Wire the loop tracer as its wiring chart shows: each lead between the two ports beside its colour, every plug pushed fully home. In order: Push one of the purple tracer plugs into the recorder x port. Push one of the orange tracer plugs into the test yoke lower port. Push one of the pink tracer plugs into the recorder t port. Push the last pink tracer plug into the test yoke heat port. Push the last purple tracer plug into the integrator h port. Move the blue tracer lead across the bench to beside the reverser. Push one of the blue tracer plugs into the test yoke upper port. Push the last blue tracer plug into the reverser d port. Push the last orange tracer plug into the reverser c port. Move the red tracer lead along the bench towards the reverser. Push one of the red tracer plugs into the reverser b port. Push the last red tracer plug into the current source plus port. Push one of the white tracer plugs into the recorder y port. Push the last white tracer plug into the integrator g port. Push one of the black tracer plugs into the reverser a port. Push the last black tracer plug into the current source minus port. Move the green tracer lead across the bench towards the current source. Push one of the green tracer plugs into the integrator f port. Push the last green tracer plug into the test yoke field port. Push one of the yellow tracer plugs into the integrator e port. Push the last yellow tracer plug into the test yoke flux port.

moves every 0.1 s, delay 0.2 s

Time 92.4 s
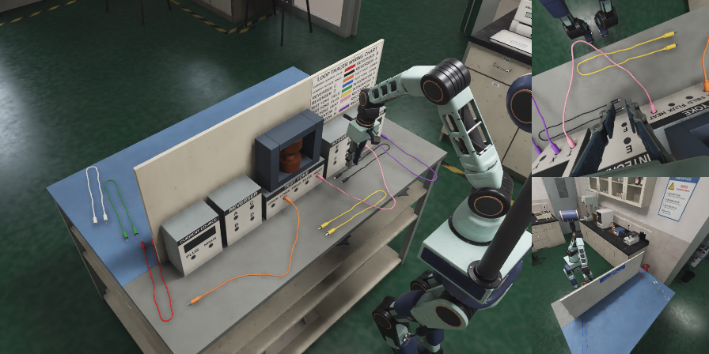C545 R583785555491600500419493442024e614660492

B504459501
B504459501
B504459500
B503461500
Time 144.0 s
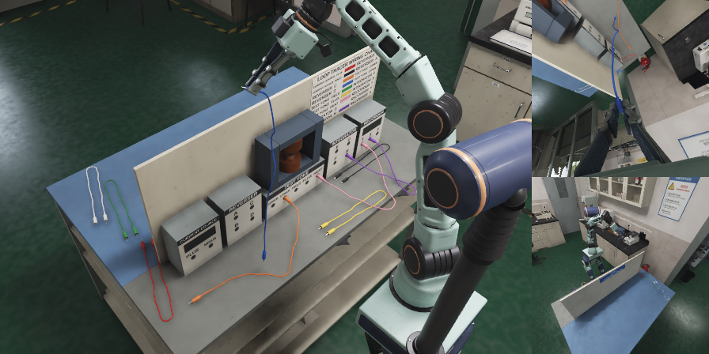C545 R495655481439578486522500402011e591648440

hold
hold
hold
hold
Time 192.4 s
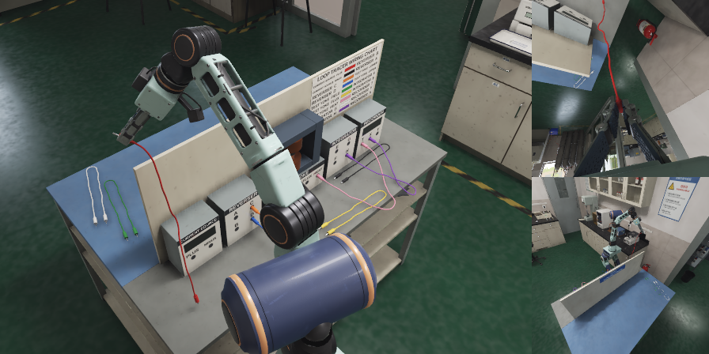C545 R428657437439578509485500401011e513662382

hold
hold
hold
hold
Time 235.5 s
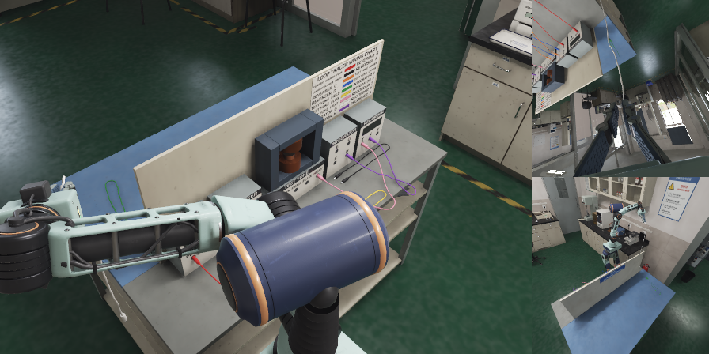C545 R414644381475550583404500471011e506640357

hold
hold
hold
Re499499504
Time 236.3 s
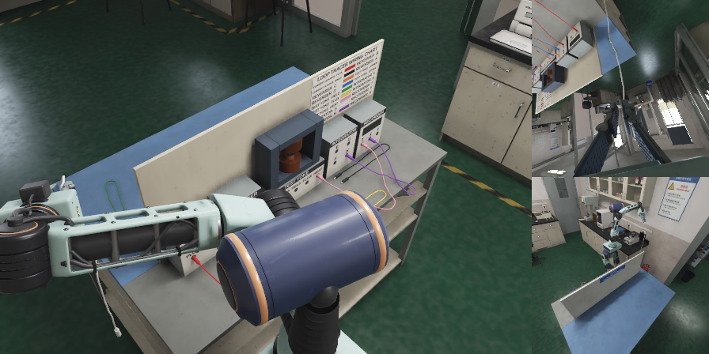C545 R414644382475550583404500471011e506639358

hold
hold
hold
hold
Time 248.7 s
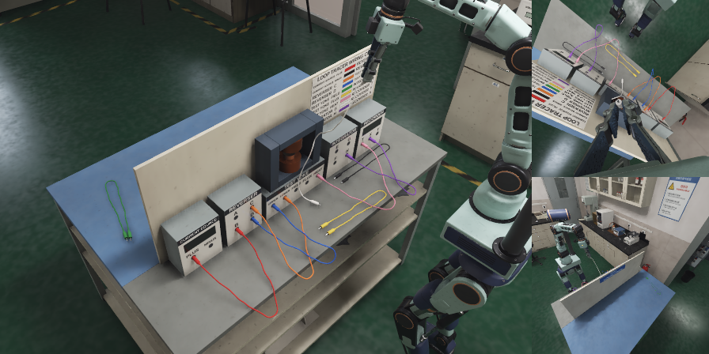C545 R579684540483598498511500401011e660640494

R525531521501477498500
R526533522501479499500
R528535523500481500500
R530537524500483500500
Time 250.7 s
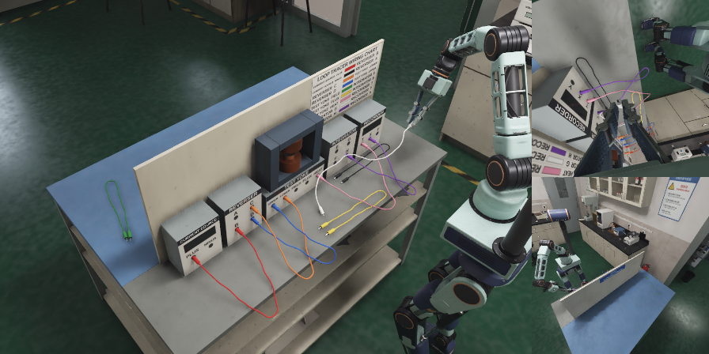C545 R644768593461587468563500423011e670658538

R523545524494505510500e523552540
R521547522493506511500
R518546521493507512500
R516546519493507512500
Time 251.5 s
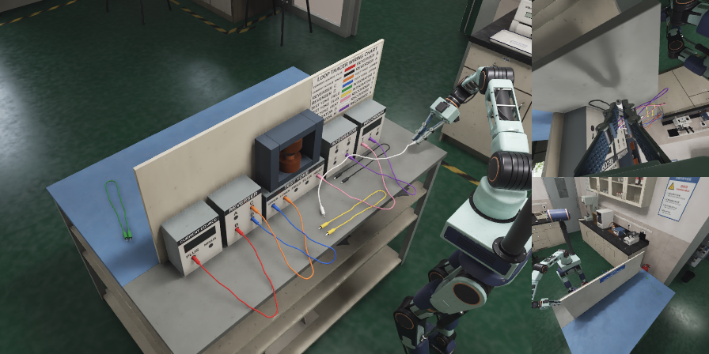C545 R662807611433563460551500414011e692708569

R502516503
R500508502
hold
hold
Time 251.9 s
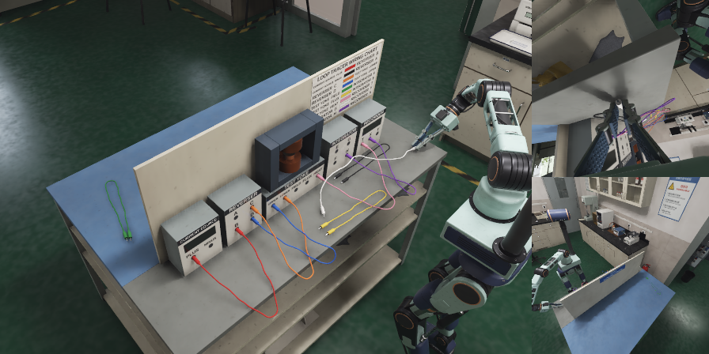C545 R664816613431561461549500413011e695722570

hold
hold
hold
R500500500499500500514
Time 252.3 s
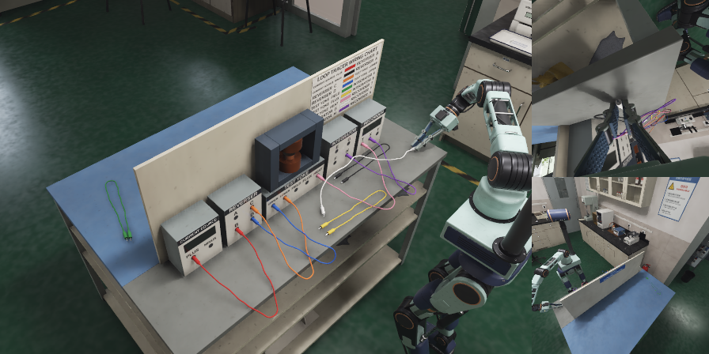C545 R664816613431562461549500413011e695723570

R500500500499500500513
hold
hold
R500496500501501500500
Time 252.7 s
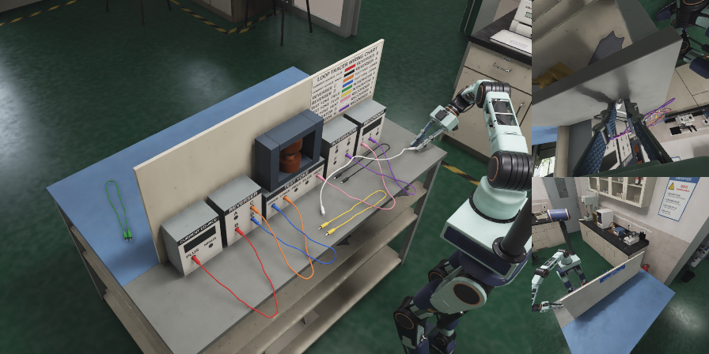C545 R664816613431561461549500413024e695723570

R500487500501503499500
R501480499501508497500
R501482499501515495500e498450492
R501488499501520493500e496448488
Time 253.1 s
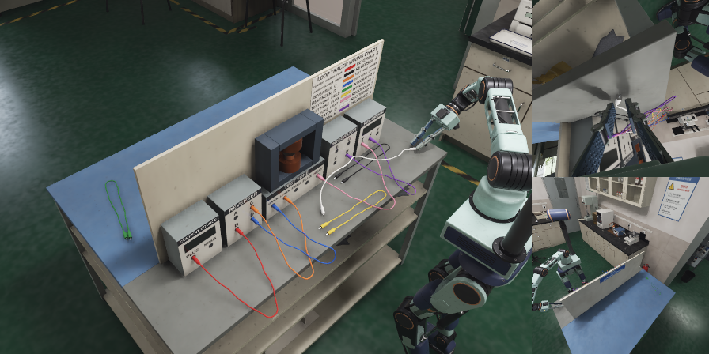C545 R663812613431562464546500411024e695719570

R500492499501523492500e496450485
R500493499501524492500e493452483
R500494498500525491500e492456483
R500495498498524491500e490462483
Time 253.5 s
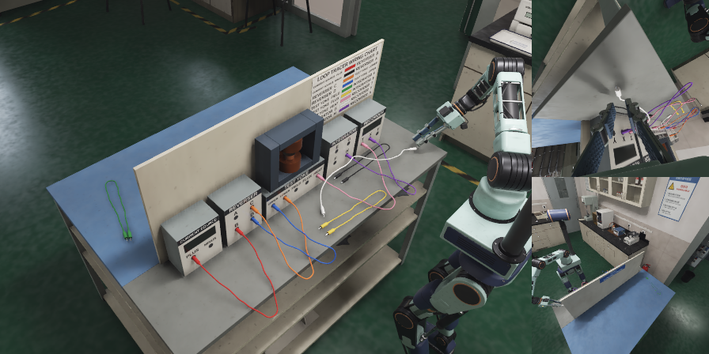C545 R664807613430570488516499401024e694697565

R500495499497525492500e488466482
R499494499497525492500e485469482
R498494499497525492500e483471482
R498494500496524492500
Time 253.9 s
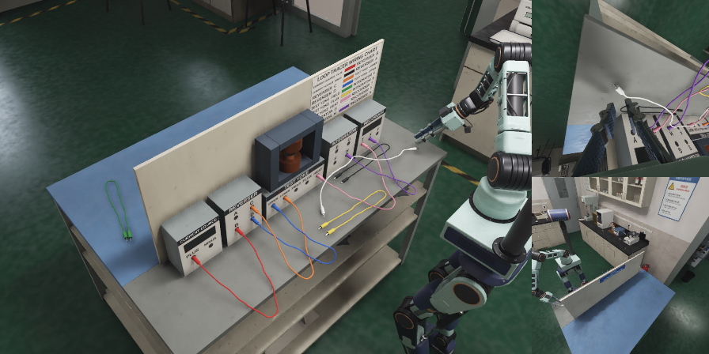C545 R664805612439578511478497402024e691680557

R498494500495524493500
R498494501494524494500
R498494501494525494500
R498494502493525494500
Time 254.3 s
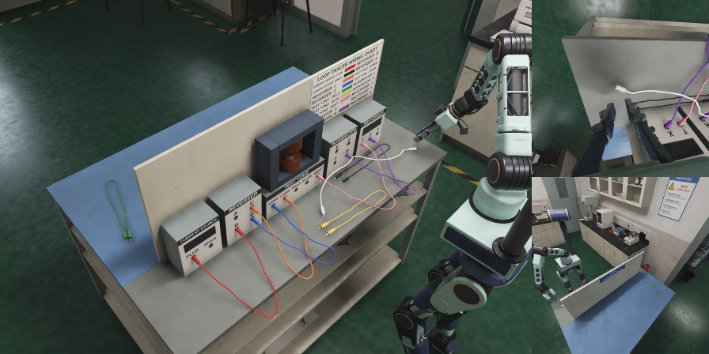C545 R663802612455586526444495418024e683669550

R497495501493525495500
R498496501493525496500
R498496501493525496500
R498496502494526497500
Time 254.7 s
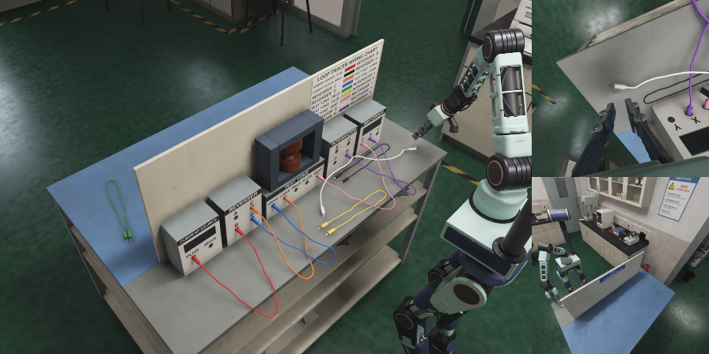C545 R662800613473591531417494445024e672663544

R497497501495526498500
R498498499495526498500
R498499499496526499500
R498499499497526499500
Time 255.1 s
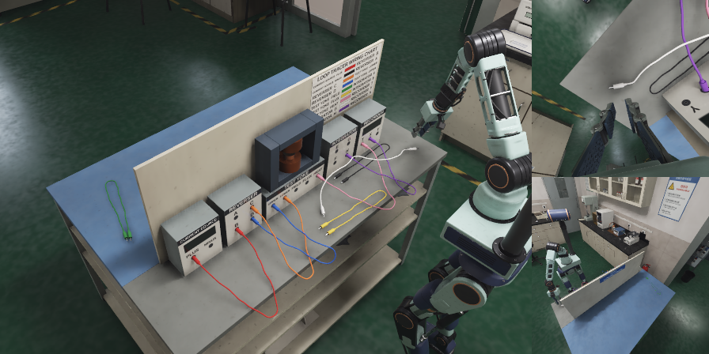C545 R661798613488595530402494481024e657663540

R499500498498527499500e458514490
R498501498498527499500
R497502498498526499500
R498502498499526498500
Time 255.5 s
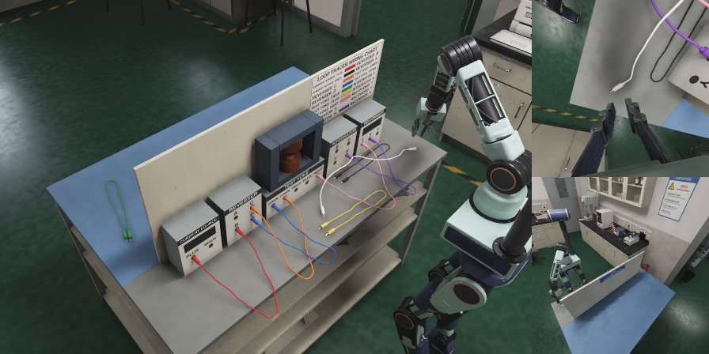C545 R660798613501596528402495521024e640667536

R498502498499527498500
R498502497499527499500
R499502498499526499500
R499503498499524499500
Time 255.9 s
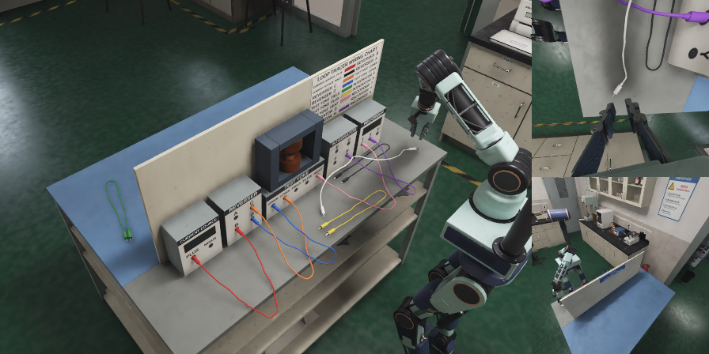C545 R659798612513596523418498557024e624676532

R499504498499521499500
R499507499499518500500e487523501
R500511499499513500500
R500512499500508500500
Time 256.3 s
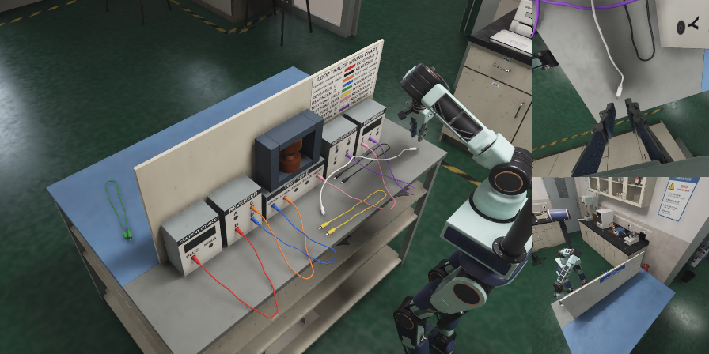C545 R659800611521597516442500581024e615686530

R500507500
R500502500500501500500
hold
hold
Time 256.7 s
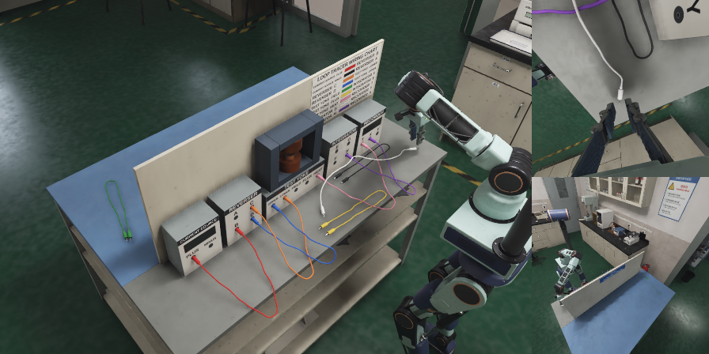C545 R659803611522597513451500587024e612692532

R500501500500503500500
R499501501500507500500
R499502501500511500500
R499504501500514500500
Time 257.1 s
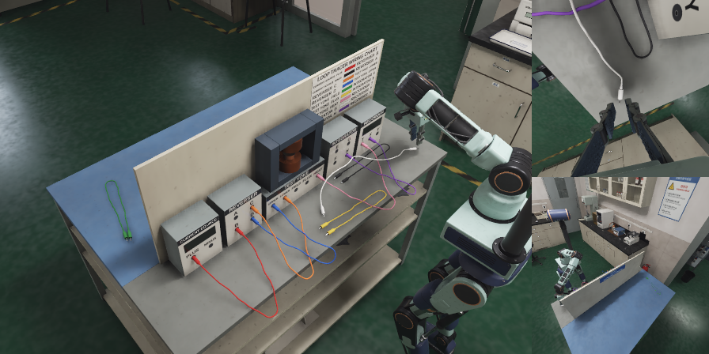C545 R659804611523597512454500589024e612693532

R499507501500516500500
R499508502500516500500
R500514502500513500500
R500519501500509500500
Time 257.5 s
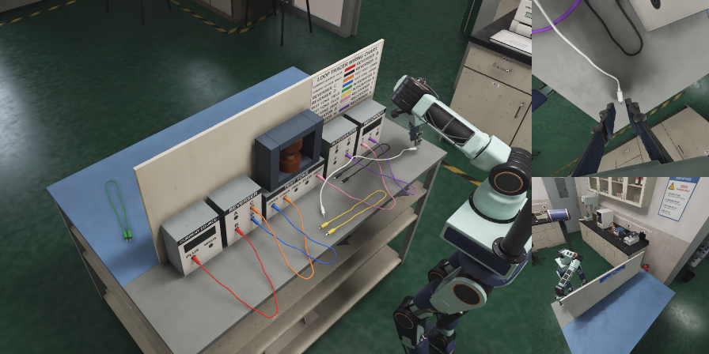C545 R658806611525597507474500597024e611698533

R499519500
R499517500
R500513500
R501509500
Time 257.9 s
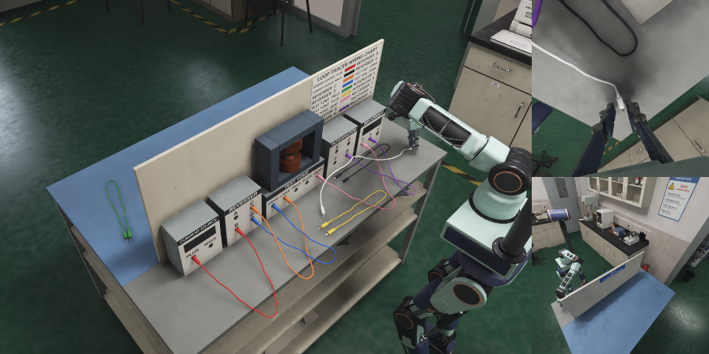C545 R658812612526597504485500599024e611705536

R500504500
Re498504499
hold
hold
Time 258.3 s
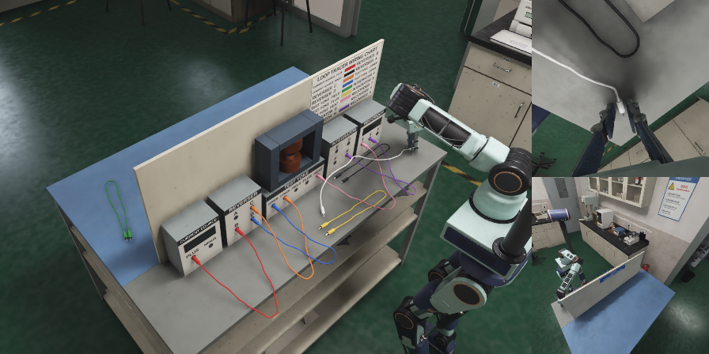C545 R658816612526597504485500599024e611707537

R500503500500501500490
R500503500500501500490
R500503500500500500490
R500502500500499500485
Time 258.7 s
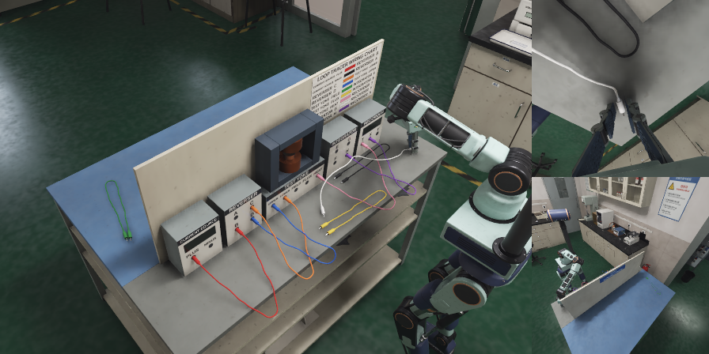C545 R658816611526597504486500599020e610708537

hold
R500502500500500500500
hold
hold
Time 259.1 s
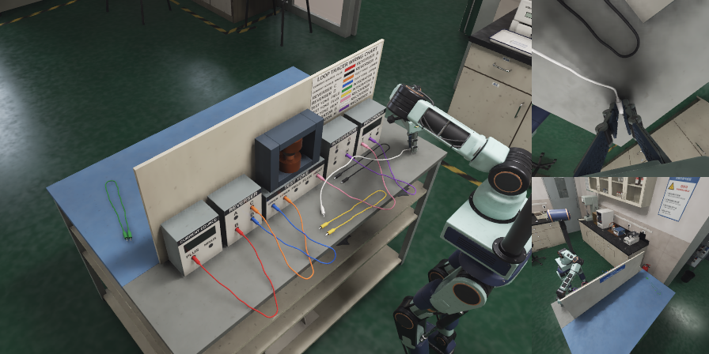C545 R658816612525597504485500599012e610708537

R500500500
R500491499500498500500
R499482498500495500500
R497480496501488500500
R495486493501481501500
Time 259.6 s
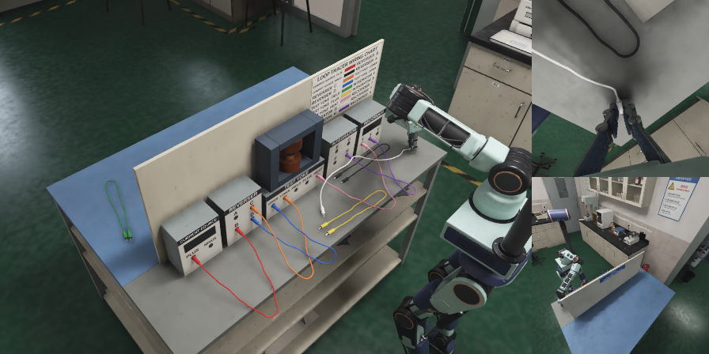C545 R658815612526597504484500599011e610706537

R493492493500476501500
R492495493500475500500e502478489
R491495494500474500500e504478490
R490494495500473500500
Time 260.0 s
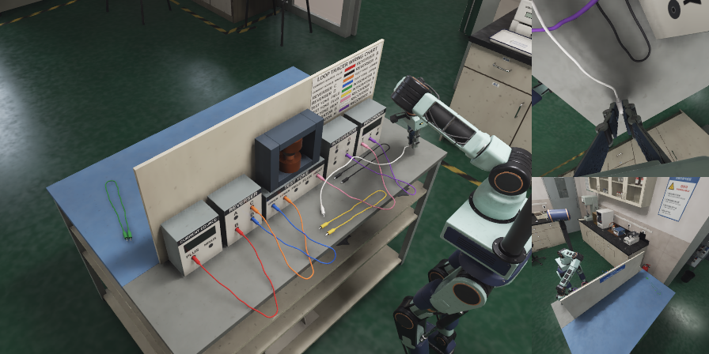C545 R656808609522597512459499591011e611696532

R489494496500474500500
R489494497500474500500
R489494497500473500500
R489495497500474500500
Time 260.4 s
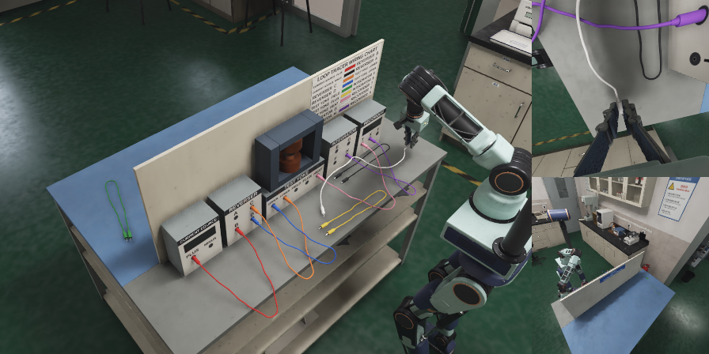C545 R652806607516597520427498569011e614685528

R489495497500474500500
R489495497500473499500
R490494497500474500500e520482502
R489494498500474500500e521484503
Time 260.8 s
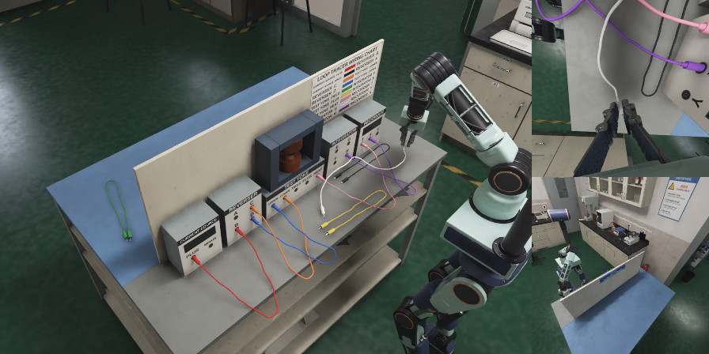C545 R647804606508597525406498535011e623675528

R488494498500473500500
R489495498500474500500
R488495498500474500500
R488495499501474500500
